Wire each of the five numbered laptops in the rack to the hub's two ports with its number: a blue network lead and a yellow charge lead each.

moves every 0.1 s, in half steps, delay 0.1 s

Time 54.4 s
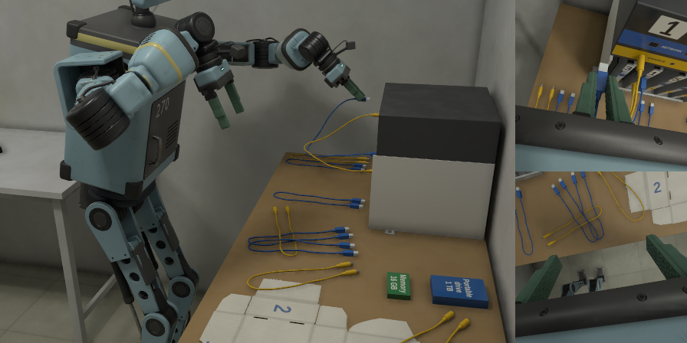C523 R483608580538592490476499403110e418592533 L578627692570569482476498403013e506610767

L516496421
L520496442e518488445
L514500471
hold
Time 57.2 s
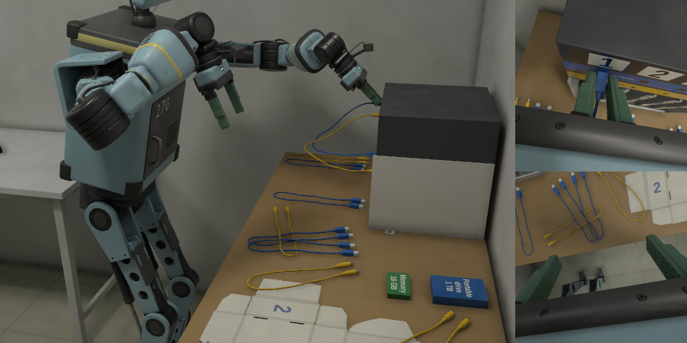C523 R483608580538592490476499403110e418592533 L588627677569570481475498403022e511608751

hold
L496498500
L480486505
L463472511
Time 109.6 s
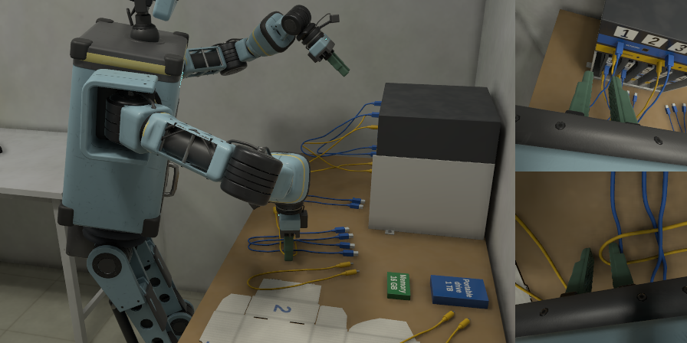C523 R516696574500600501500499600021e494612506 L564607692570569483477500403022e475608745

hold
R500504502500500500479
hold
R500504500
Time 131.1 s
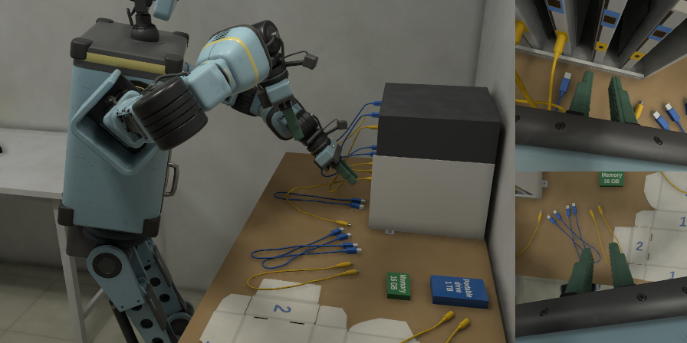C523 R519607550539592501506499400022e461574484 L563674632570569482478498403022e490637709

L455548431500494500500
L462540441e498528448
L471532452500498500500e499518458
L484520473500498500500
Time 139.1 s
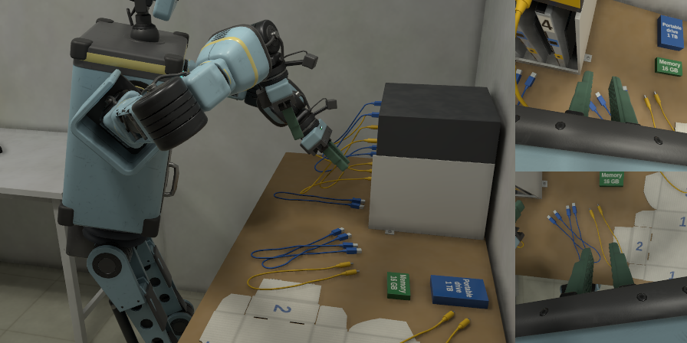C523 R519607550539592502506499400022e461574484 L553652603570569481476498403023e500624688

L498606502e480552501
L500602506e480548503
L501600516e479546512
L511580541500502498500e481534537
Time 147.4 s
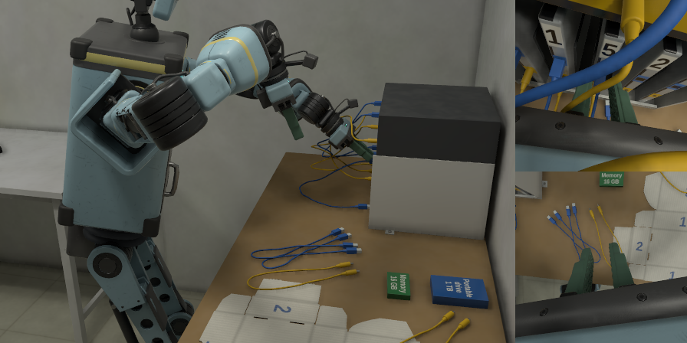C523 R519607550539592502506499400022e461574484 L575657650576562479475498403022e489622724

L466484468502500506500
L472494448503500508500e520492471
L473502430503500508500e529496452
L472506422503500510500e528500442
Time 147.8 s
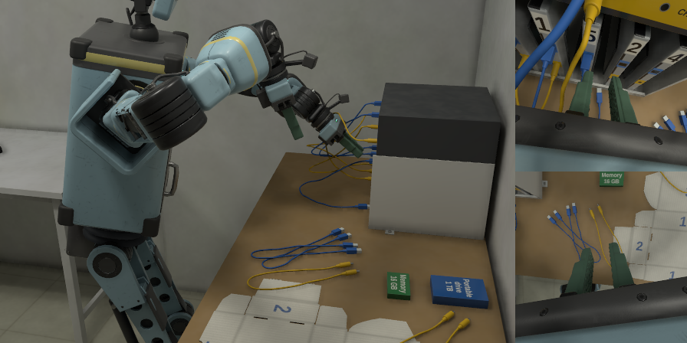C523 R519607550539592501506499400022e461574484 L568655640573565481476499403022e492621719

L473514430501502510500e522506446
L478526447500504506500e513512461
L482552471502506504500e501524480
L489564489500508502500e492530497
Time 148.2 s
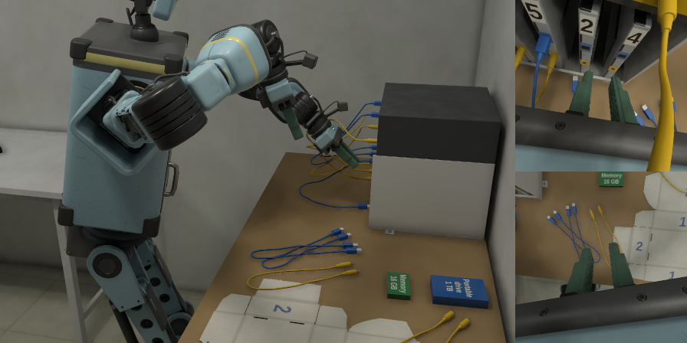C523 R519607550539592502506499400022e461574484 L563660629569569480474498404022e495623710

L490578499500510500500e484536505
L488590503500512500500e481542509
L493578511500512500500e481534513
L499560520500512500500e481522519
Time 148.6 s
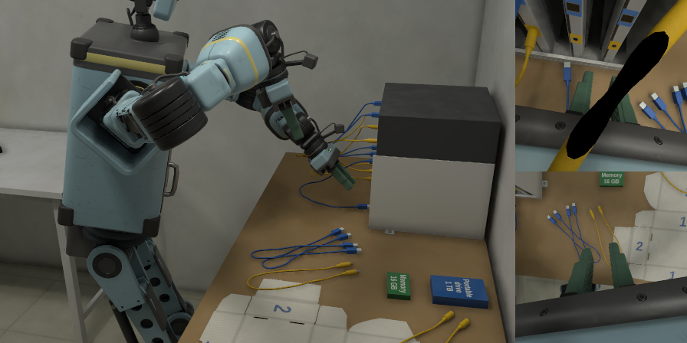C523 R519607550539592502506499400022e461574484 L561678629567570474466498406022e492631712

L509538537500510500500e484506529
L516524551500510500500e485492539
L520512557498510500500
L518506551498510500500
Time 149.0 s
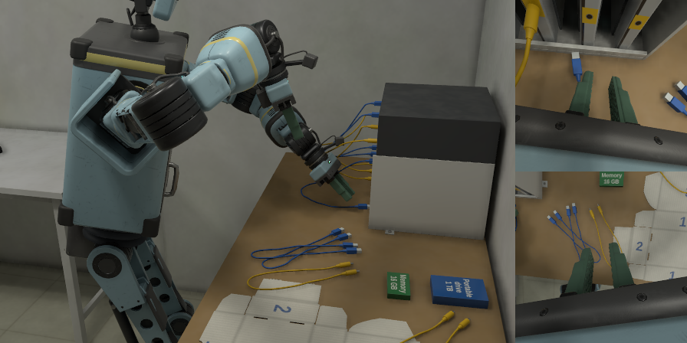C523 R519607550539592502506499400022e461574484 L564684637565569470459498409022e488631719

L510504529
L503502510
hold
hold
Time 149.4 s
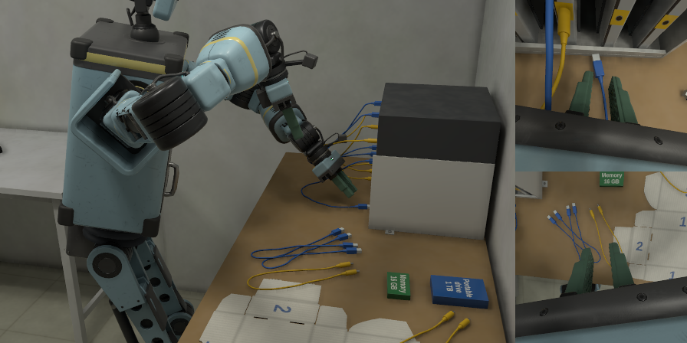C523 R519607550539592502506499400022e461574484 L565685642564569467456498410022e487630722

L506502498500490500500
L514506495500482500500
L517510491500474502500
L521508490500468502500
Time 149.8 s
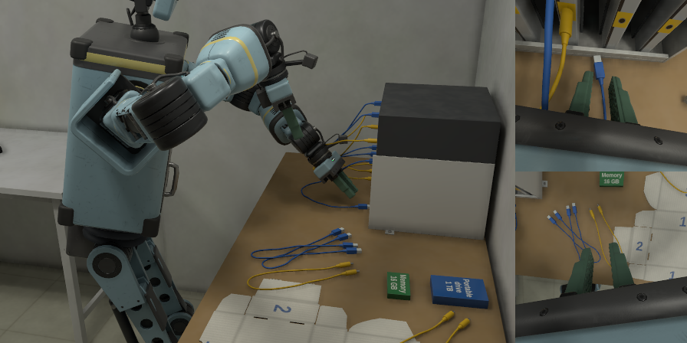C523 R519607550539592502506499400022e461574484 L567686642567569473464498407022e488633717

L521510490500466500500
L520510493500468500500
L516514495502474500500
L510518495502482500500
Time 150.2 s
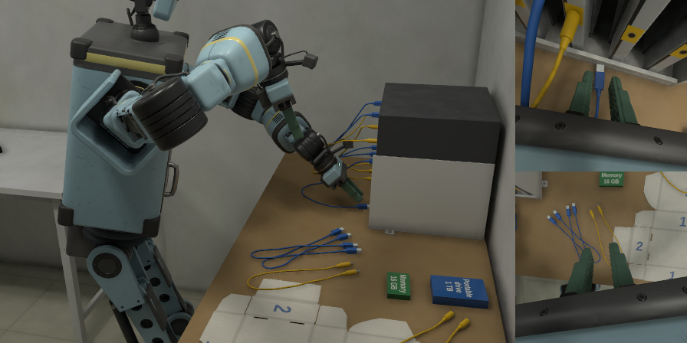C523 R519607550539592501506499400022e461574484 L572689640571570491489498401022e491637707

L506524498500490500500
L502526500e499506488
L500518500
hold
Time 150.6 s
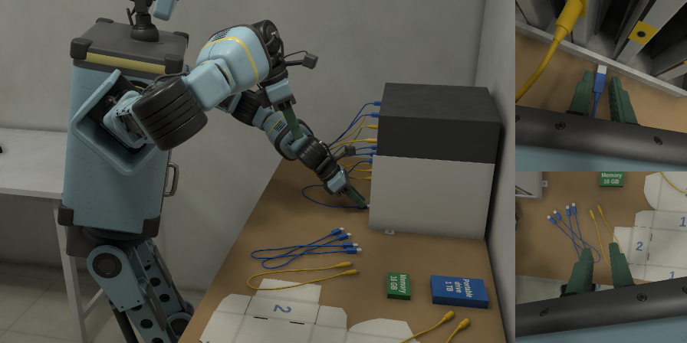C523 R519607550539592502506499400022e461574484 L573693640571570494494498400022e491638704

hold
hold
hold
hold
L500500500500500500478
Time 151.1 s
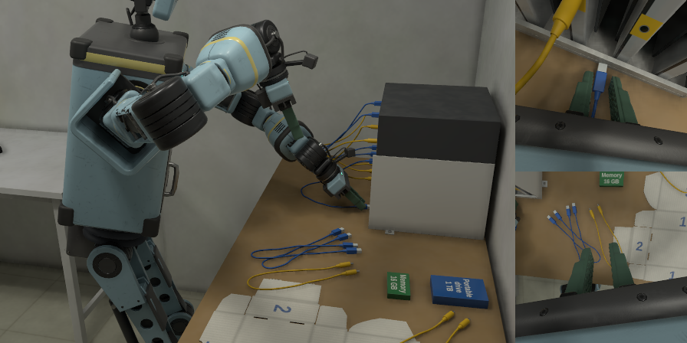C523 R519607550539592502506499400022e461574484 L573693640571570494494498400022e491639704

hold
hold
hold
L498494500
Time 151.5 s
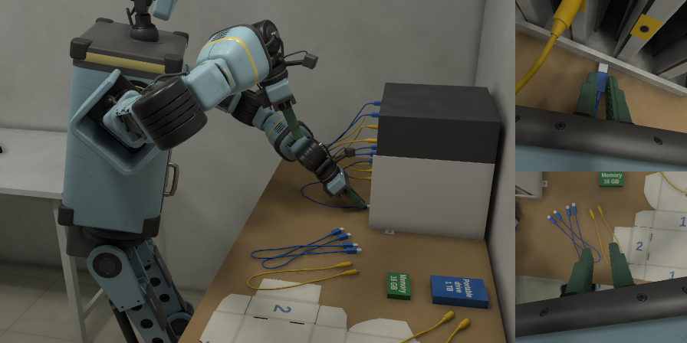C523 R519607550539592502506499400022e461574484 L573693640571570494494498400013e491639704

L492476499
L485464493500502498500
L480470477502504498500
L475480456502506498500
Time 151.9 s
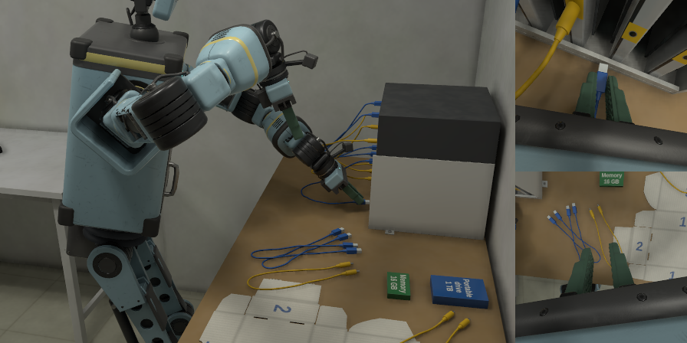C523 R519607550539592502506499400022e461574484 L570688638571570493492498400013e491637706

L465484430500510500500
L456486411500512500500e511502459
L449486403500514500500e513500451
L449480401500514500500e510500447
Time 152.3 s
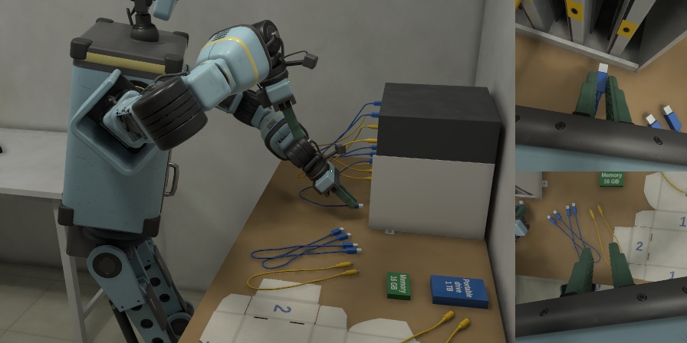C523 R519607550539592501506499400022e461574484 L561685620571570487484498401013e493638697

L453464407500512500500e512494447
L460446421500510500500e515482455
L474420450500508500500e518466475
L490398477e521454490
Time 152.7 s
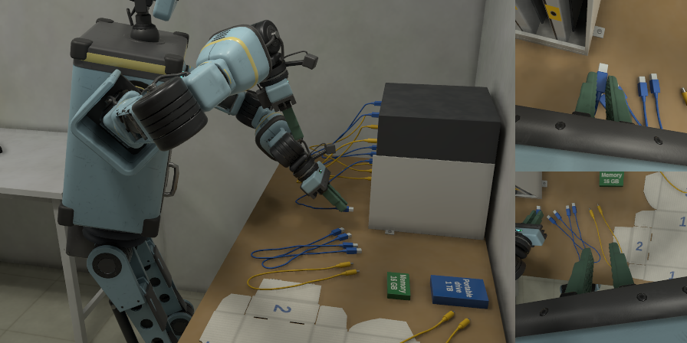C523 R519607550539592502506499400022e461574484 L553673604570569482476498403013e496634688

L500390494e522448498
L502392500e520446499
L502388500e518444497
L502390498e516444495
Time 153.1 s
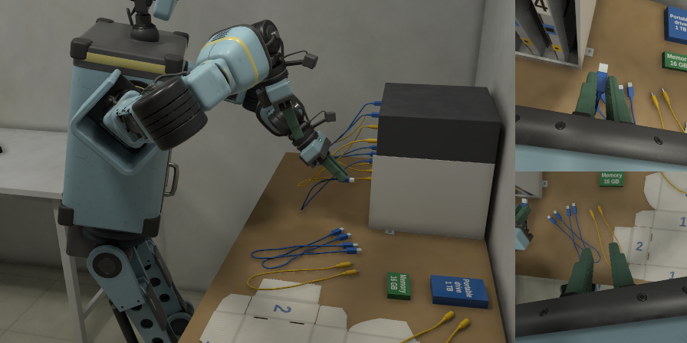C523 R519607550539592502506499400022e461574484 L553646603570569481475498403013e500622688

L502396500500500502500e516444493
L507406510e512450501
L516426533e506462522
L532450556e499476544
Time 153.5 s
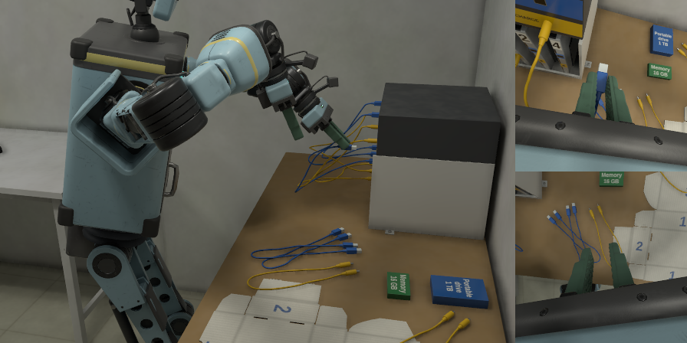C523 R519607550539592502506499400022e461574484 L554630606569570481475498403013e503612689

L547476573e494488557
L556494576500500502500e492498557
L556502558e493498539
L545502535
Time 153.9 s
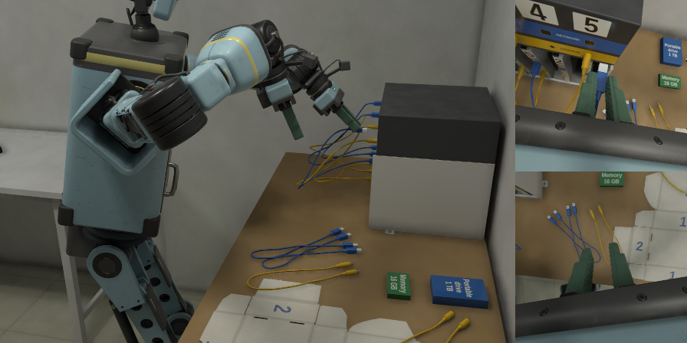C523 R519607550539592502506499400022e461574484 L565627621568570481475498403013e501611699

L523498514
L506500506
hold
hold
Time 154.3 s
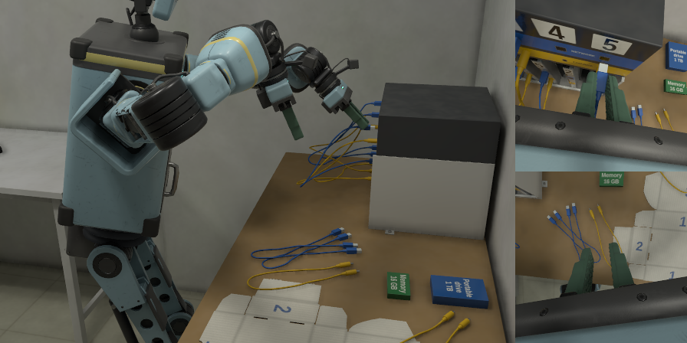C523 R519607550539592502506499400022e461574484 L568626623569570481475499403013e501610700

hold
hold
L506500498
L514500497
L518500495
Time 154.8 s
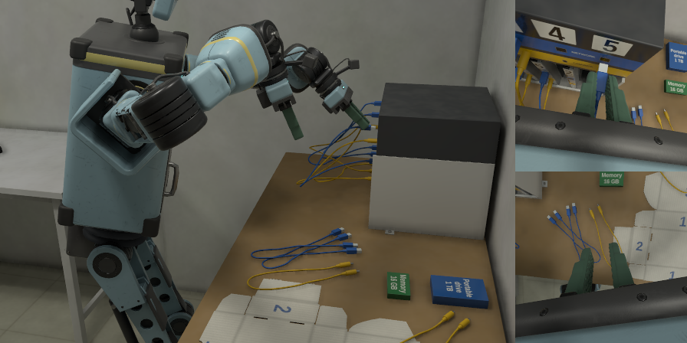C523 R519607550539592502506499400022e461574484 L569627622569570482475499403013e501610699

L520500495
L524500494
L528502494
L526502494
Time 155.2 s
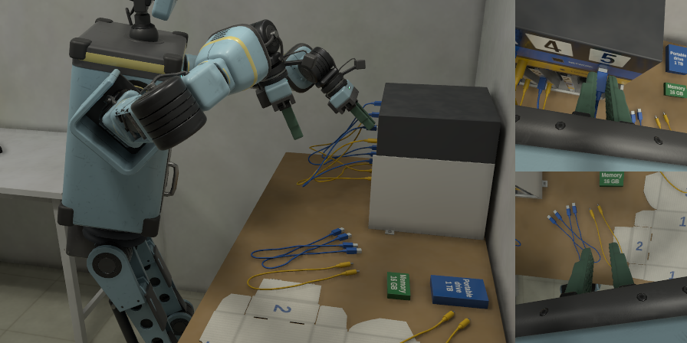C523 R518607550540592501506499400022e461574484 L572626621568571482475499403013e502609697

L528502494
hold
L520502497
L512502499
L504500502
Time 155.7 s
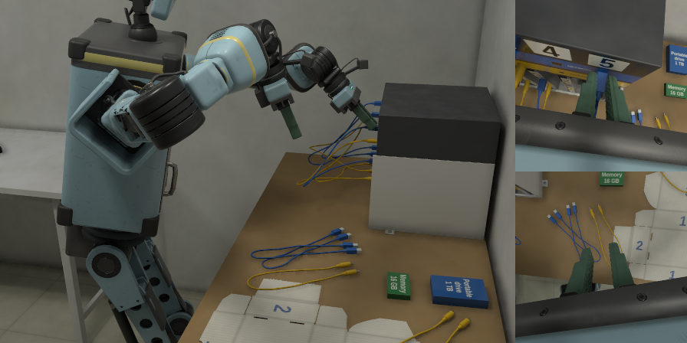C523 R518607551540592501506499400022e461574484 L573626621567572482475499403013e502609696

L502500500
hold
hold
L504500500
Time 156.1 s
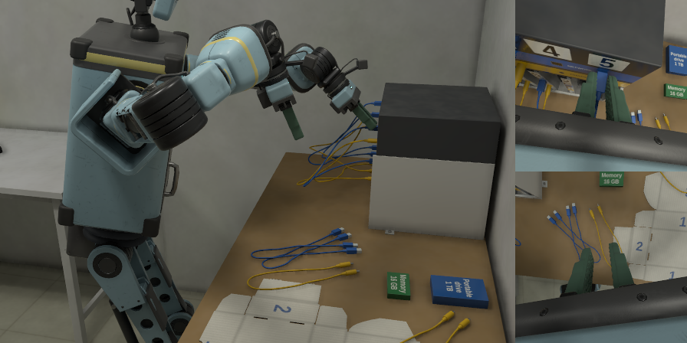C523 R519607550539592502506499400022e461574484 L573626621568571482475499403013e502610697

L504500500500500500510
L504500500500500500509
hold
hold
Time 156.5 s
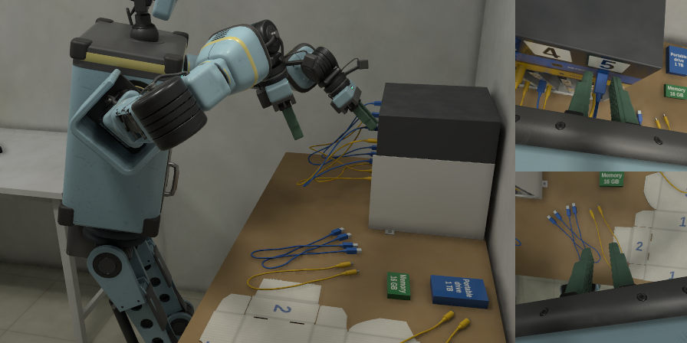C523 R519607550539592502506499400022e461574484 L574626621568571482475499403022e502610696

L494498502
L478486506498500498500
L461470511498498498500
L445452516500492498500
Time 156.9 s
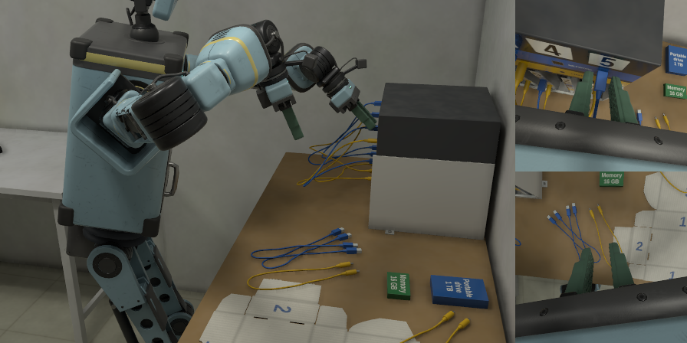C523 R519607550539592502506499400022e461574484 L569623622569570481476498403022e501609699

L441440516500486498500e501466514
L457440513500476498500
L474448508500468500500
L482464501500466502500
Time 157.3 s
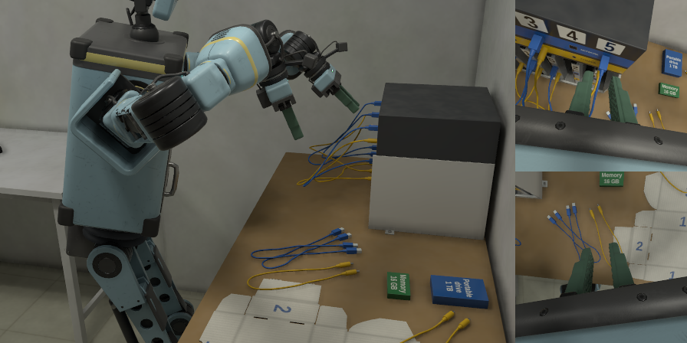C523 R519607550539592502506499400022e461574484 L560612625572569492492498400022e502602698

L482478501500466502500
L478498504500466500500e504474470
L476512506500466500500e502472478
L478518506502472500500e501480482
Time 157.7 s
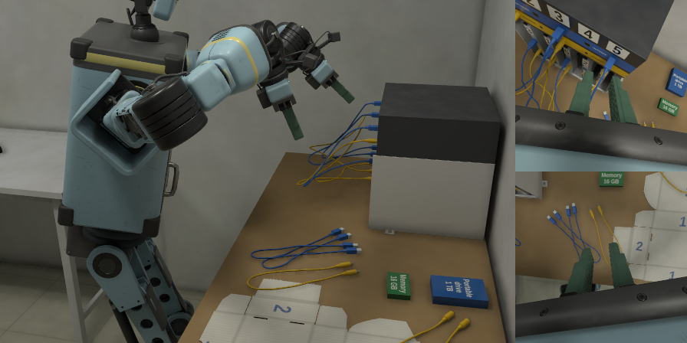C523 R519607550539592502506499400022e461574484 L556610626571570508514497401022e503597692

L484520503502480500500e501490486
L490510501500490500500e502494494
hold
L500500502
